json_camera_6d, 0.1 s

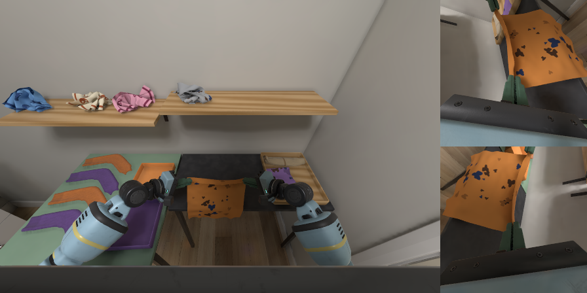R 112 148 624, -66 -2 75, -36 -87 -33, 2. L -135 149 622, 67 0 74, -39 85 35, 2. Base. Head 0 42. Camera 680, 0 -74 -67
{"right": {"position": [0.112, 0.148, 0.624], "rotation": [-0.658, 0.490, -0.571, -0.359, -0.871, -0.335], "gripper": 0.002}, "left": {"position": [-0.135, 0.149, 0.622], "rotation": [0.628, 0.526, -0.573, -0.390, 0.850, 0.353], "gripper": 0.002}, "base": [0.000, 0.000, 0.000], "head": [0.001, 0.733]}

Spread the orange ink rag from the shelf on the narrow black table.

{"right": {"position": [0.113, 0.147, 0.648], "rotation": [-0.675, 0.480, -0.560, -0.368, -0.877, -0.308], "gripper": 0.003}, "left": {"position": [-0.136, 0.149, 0.646], "rotation": [0.648, 0.517, -0.559, -0.403, 0.856, 0.323], "gripper": 0.003}, "base": [0.000, 0.000, 0.000], "head": [0.001, 0.733]}
